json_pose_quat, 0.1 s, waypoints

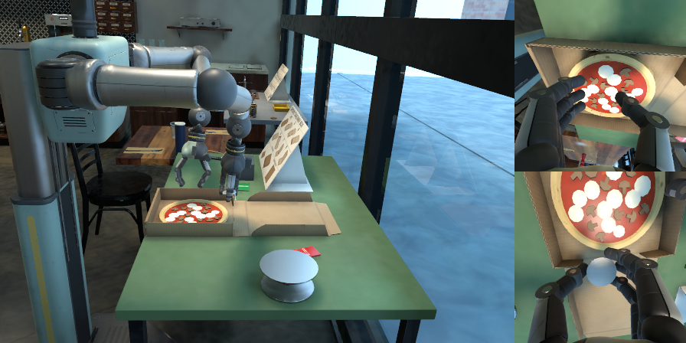R 459 11 909, -11 8 -99, 1 100 8, 38, tips 0 -26 145, 23 15 147, 0 30 147, -23 15 147. L 328 125 897, -12 -25 -96, 99 -4 -11, 45, tips 0 32 145, 23 -31 147, 0 -31 146, -23 -30 147. Base. Camera 447 -1213 1459, 8 93 -36, 100 -7 4
{"right": {"position": [0.459, 0.011, 0.909], "rotation": [0.057, -0.004, -0.998, -0.039], "gripper": 0.038, "thumb": [0.000, -0.026, 0.145], "index": [0.023, 0.015, 0.147], "middle": [0.000, 0.030, 0.147], "ring": [-0.023, 0.015, 0.147]}, "left": {"position": [0.328, 0.125, 0.897], "rotation": [0.049, 0.709, 0.691, -0.131], "gripper": 0.045, "thumb": [0.000, 0.032, 0.145], "index": [0.023, -0.031, 0.147], "middle": [0.000, -0.031, 0.146], "ring": [-0.023, -0.030, 0.147]}, "base": [0.000, 0.000, 0.000]}

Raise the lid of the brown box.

{"right": {"rotation": [0.056, -0.004, -0.998, -0.038], "thumb": [0.000, -0.027, 0.145], "index": [0.023, 0.015, 0.146], "middle": [0.000, 0.029, 0.146], "ring": [-0.023, 0.015, 0.146]}, "left": {"rotation": [0.050, 0.709, 0.691, -0.131], "gripper": 0.046}, "base": [-0.026, 0.006, 0.000]}
